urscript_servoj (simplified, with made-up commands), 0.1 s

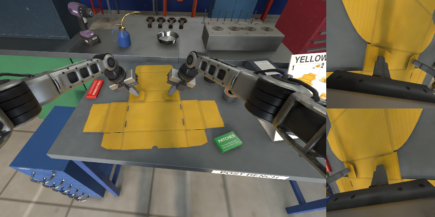R joints 70 4 -79 30 92 -57 18, 631 -36 25, 20 41 -89, 4 -91 -41, 0. L joints 69 21 -82 46 93 -56 23, 624 126 23, 22 -38 -90, 4 -92 40, 0. Torso joints 477. Base. Head 0 49. Camera 118 0 497, 66 0 -75, 0 -100 0
right: servoj([1.2180, 0.0752, -1.3829, 0.5227, 1.5988, -0.9956, 0.3137])
right: rq_move(255)
left: servoj([1.2056, 0.3578, -1.4322, 0.7946, 1.6288, -0.9737, 0.3984])
left: rq_move(255)
set_torso([0.477])
set_base([0.000, 0.000, 0.0000])
set_head([0.0006, 0.8556])

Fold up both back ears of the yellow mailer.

right: servoj([1.2149, 0.0493, -1.3757, 0.4740, 1.6042, -0.9945, 0.2857])
left: servoj([1.1980, 0.3441, -1.4287, 0.7689, 1.6311, -0.9698, 0.3825])
